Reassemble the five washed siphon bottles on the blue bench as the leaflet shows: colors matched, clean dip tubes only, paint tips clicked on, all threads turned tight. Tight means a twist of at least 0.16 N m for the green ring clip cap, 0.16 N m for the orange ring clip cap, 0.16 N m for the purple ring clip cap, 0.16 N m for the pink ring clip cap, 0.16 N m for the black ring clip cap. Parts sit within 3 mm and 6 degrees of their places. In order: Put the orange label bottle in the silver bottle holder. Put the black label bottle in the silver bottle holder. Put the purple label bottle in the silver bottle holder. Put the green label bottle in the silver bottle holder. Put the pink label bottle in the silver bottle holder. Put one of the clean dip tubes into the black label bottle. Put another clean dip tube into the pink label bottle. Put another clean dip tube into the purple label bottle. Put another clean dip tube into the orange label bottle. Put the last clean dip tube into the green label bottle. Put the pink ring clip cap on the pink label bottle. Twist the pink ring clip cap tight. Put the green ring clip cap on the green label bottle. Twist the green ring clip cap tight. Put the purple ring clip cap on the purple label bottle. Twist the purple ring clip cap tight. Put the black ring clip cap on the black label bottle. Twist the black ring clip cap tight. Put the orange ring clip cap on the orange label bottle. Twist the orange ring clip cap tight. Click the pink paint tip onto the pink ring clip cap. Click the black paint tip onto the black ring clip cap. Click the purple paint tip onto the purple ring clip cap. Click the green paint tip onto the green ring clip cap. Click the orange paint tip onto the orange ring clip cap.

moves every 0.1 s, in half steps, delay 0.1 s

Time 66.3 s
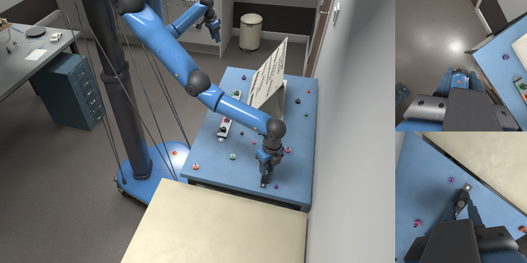C545 R560740431500600500411500454030e495658471 L521712650522597511544500410041e441686611

hold
hold
R500498500500500500470
hold
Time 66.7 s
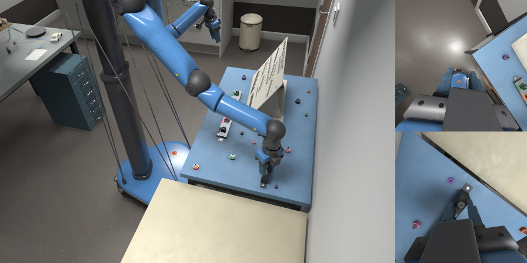C545 R560741431500600500411500454030e495659471 L521712650522597511544500410041e441686611

hold
hold
hold
hold
hold
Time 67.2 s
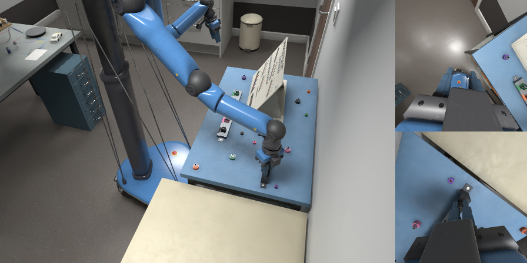C545 R560741431500600500411500454005e495658471 L521712650522597511544500410041e441686611

hold
hold
hold
R500478500
R500454500
